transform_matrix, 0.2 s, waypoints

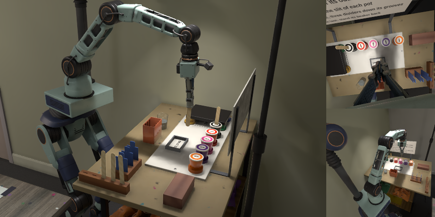R 625 109 243, 6 3 -100, 40 -92 0, 1. Base. Camera 1317 -922 775, -57 71 -41, 77 64 2
matrix: 0.915 0.399 0.055 0.625 0.399 -0.917 0.025 0.109 0.061 -0.001 -0.998 0.243; gripper: 0.001
base: 0.000 0.000 0.000

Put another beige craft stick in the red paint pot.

matrix: 0.904 0.423 0.063 0.643 0.422 -0.906 0.027 0.161 0.069 0.002 -0.998 0.236; gripper: 0.000
